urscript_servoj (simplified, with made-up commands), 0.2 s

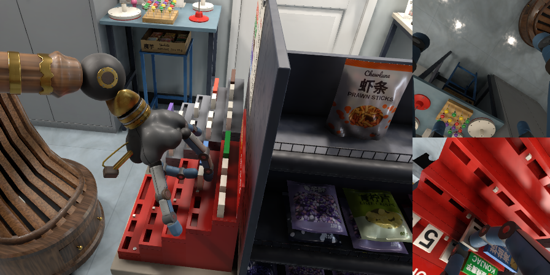R joints 48 85 -105 91 61 -47 -44, 882 -255 158, 55 14 -82, -19 98 4, 195, tips 0 -142 158, -10 0 162, 0 140 160, -32 -1 185. L joints -9 100 79 117 -104 -95 -20, 426 613 404, 0 0 -100, 0 -100 0, 195, tips 0 110 179, 110 0 179, 0 -110 179, -110 0 179. Torso joints 379. Camera 1040 -727 665, -21 75 -62, 96 29 4
right: servoj([0.8343, 1.4788, -1.8329, 1.5856, 1.0599, -0.8147, -0.7625])
right: rq_move(0)
right: set_thumb([0.000, -0.142, 0.158])
right: set_index([-0.010, 0.000, 0.162])
right: set_middle([0.000, 0.140, 0.160])
right: set_ring([-0.032, -0.001, 0.185])
left: servoj([-0.1563, 1.7532, 1.3845, 2.0423, -1.8157, -1.6516, -0.3421])
left: rq_move(0)
left: set_thumb([0.000, 0.110, 0.179])
left: set_index([0.110, 0.000, 0.179])
left: set_middle([0.000, -0.110, 0.179])
left: set_ring([-0.110, 0.000, 0.179])
set_torso([0.379])

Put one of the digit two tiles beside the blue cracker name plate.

right: servoj([0.8307, 1.4702, -1.8455, 1.5765, 1.0478, -0.8020, -0.7566])
right: set_index([-0.009, 0.000, 0.161])
right: set_middle([0.000, 0.140, 0.161])
right: set_ring([-0.028, -0.001, 0.183])
left: servoj([-0.1564, 1.7494, 1.3894, 2.0447, -1.8102, -1.6486, -0.3430])
set_torso([0.382])
